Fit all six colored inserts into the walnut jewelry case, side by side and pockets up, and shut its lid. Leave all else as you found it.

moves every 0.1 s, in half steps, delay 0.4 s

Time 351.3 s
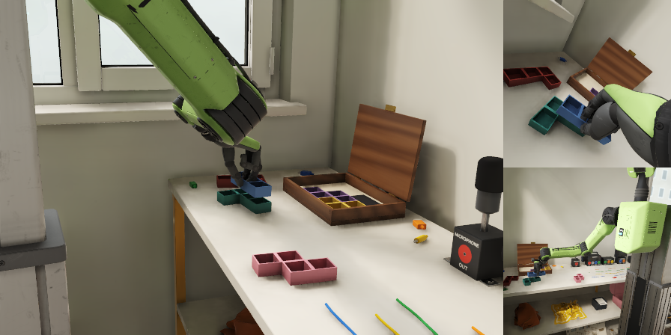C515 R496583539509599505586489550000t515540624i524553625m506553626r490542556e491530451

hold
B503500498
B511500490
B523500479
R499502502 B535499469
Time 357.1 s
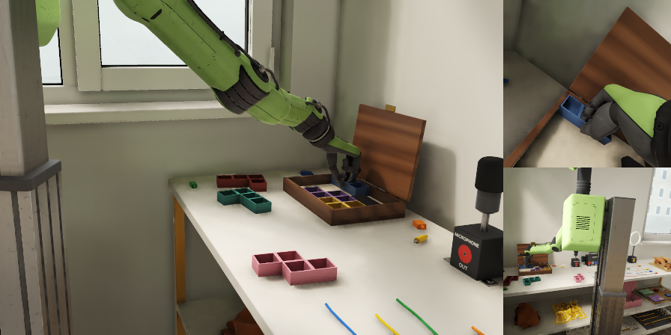C515 R561594571512599504593488535000t515540624i524553625m506553625r490542556e495526500

Rt500499500i500502500m500502500
R500500500t500498500i500503500m500503500
Rt500497500i500504500m500504500
Rt500495500i500506500m500507500r500499502
Rr500499505
Rr500498507
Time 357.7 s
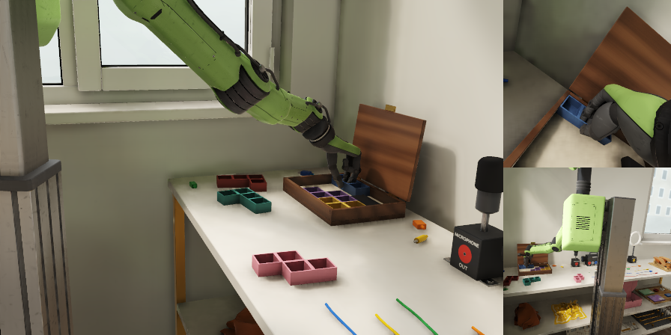C515 R561594571512599504593488535002t515538624i524555625m506554626r490542556e495526500

hold
Rr500500505
R500490500r500500503
R498470499499502496500
R498448493500506494500r500500501
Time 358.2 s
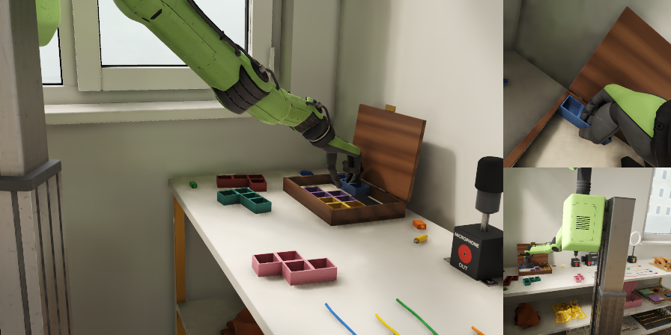C515 R561594571512599504593488535013t515533624i524561625m506561626r490540563e495526500

R499430481502514492500
R499428468509520492500
R496444457515526492500
R493458452518528495500
R491468452520530495500
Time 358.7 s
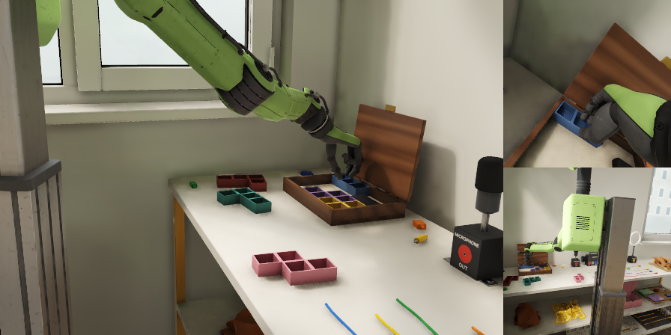C515 R561584569516599503594483530013t515533624i524561625m506561626r490540566e498526494

R487472452520528495500
R482472453523528494500
R476472453524526495500
R470472454524524495500
R464474458523522494500
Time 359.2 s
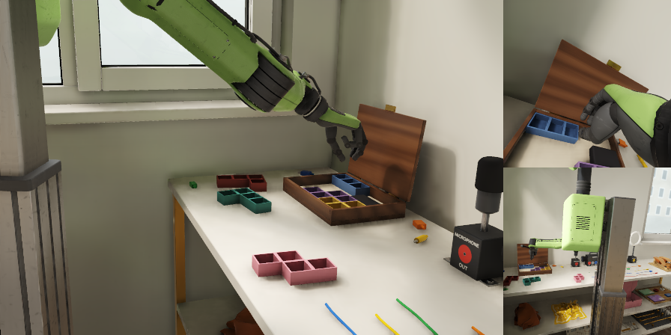C515 R559572557525596514597475502013t515533624i524561625m506561626r490540566e506521477

R464476465520518495500
R473484478513510498500
R488492490504504499500
R498500499
hold
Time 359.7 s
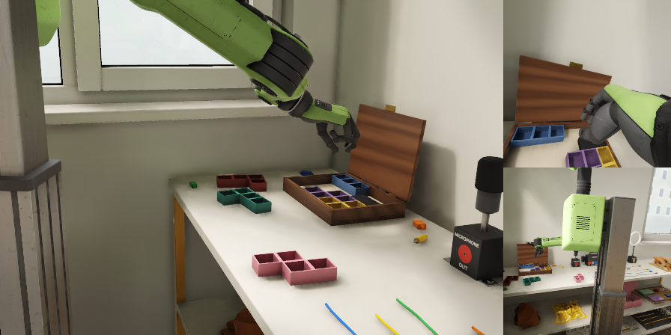C515 R551565546534590529593472476013t515533624i524561625m506561626r490540566e512513466

hold
B502500505
B506500519
B511500537
R498500506 B516501552
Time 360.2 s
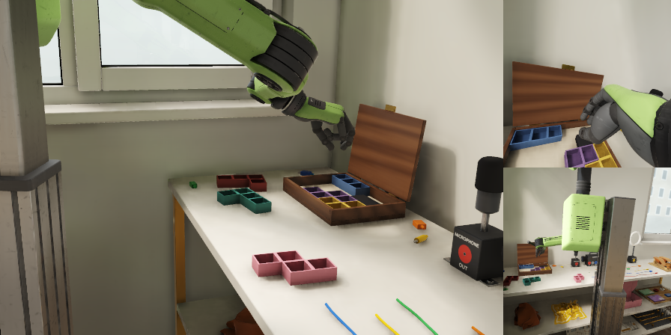C515 R550564545535589530592472474013t515533624i524561625m506561626r490540566e512512465

R496500507 B518501559
B518501556
B514501544
B508500526
R502498494
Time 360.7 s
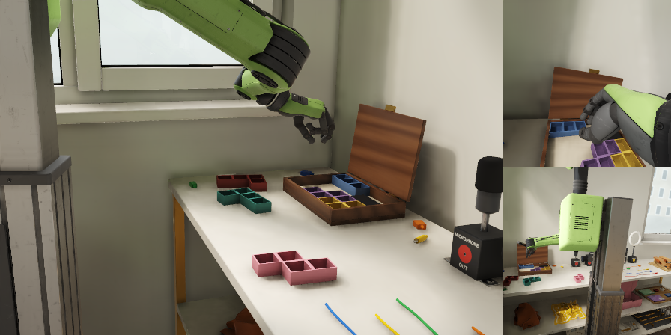C515 R536564572530589534595473487013t515533624i524561625m506561626r490540566e509512487

R504500493
hold
hold
hold
hold
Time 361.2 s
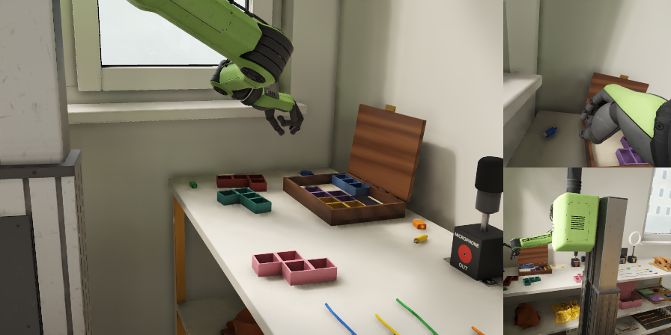C515 R525564587527589537596472495013t515533624i524561625m506561626r490540566e506512501

hold
R488516492491500502500
R473532484482498505500
R459544478475498507500
R447546476470496510500
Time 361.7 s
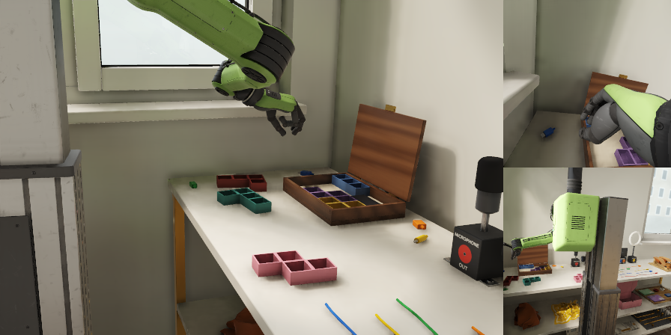C515 R525564587527589537596472495013t515533624i524561625m506561626r490540566e506512500

R438548476468494511500
R436548477469490514500
R437552482473490515500
R444556486477490516500
R463554491483494514500
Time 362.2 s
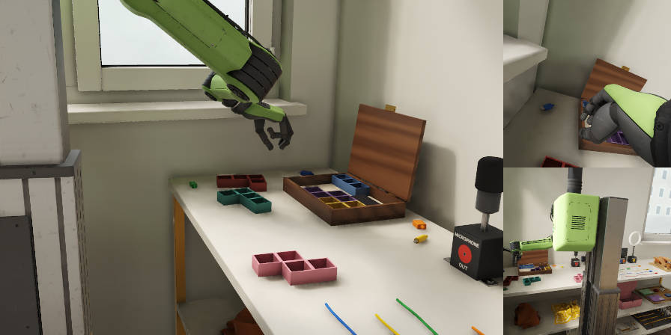C515 R513575581519597516598480504013t515533624i524561625m506561626r490540566e498524500

R482544497491496508500
R494526500498498506500
R498510499
R500502500
hold
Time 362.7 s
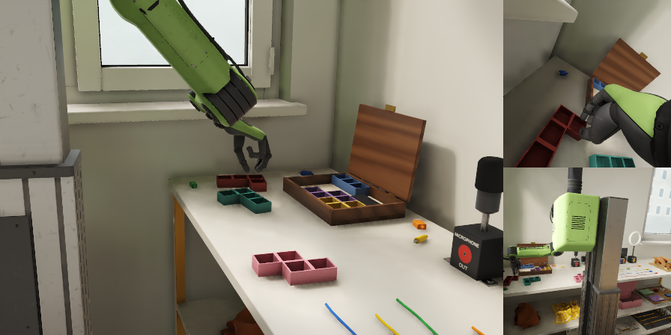C515 R501589577507600498599494514013t515533624i524561625m506561626r490540566e488533501

hold
R502516501501500502500
R502532501501500504500
R500534500501500504500
R500524500501500504500
R500512500
